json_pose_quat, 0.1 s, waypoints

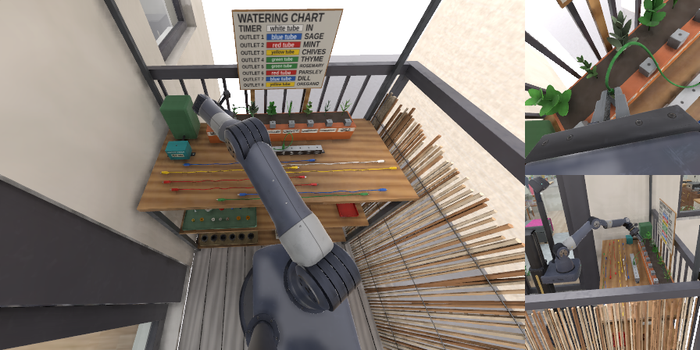R 759 269 152, 61 -35 -71, -50 -87 0, 12. Base. Camera 14 151 697, 58 -3 -81, -4 -100 0
{"arm": {"position": [0.759, 0.269, 0.152], "rotation": [0.097, 0.894, -0.239, 0.367], "gripper": 0.012}, "base": [0.000, 0.000, 0.000]}

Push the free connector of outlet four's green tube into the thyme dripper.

{"arm": {"position": [0.759, 0.269, 0.134], "rotation": [0.097, 0.894, -0.240, 0.367], "gripper": 0.000}}
